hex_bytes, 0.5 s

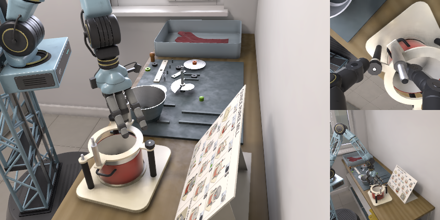R -189 548 803, 0 100 0, 52 0 -85, 49, tips 0 -41 177, 30 125 157, 0 32 178, -30 122 159. Base. Camera 711, -4 56 83, 100 7 0

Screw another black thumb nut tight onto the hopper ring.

8857B080A800800800BB98008487F7800800800800800800800800800801800803
